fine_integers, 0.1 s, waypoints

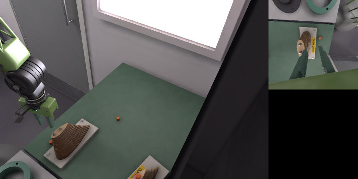R 569 -147 178, 0 0 -100, -93 36 0, 34. Camera 816 -636 827, 11 71 -70, 99 -11 4
56859,-14703,17832,17768,-25905,56,3352

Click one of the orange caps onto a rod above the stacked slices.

54468,-12492,11719,23491,-20860,88,3353
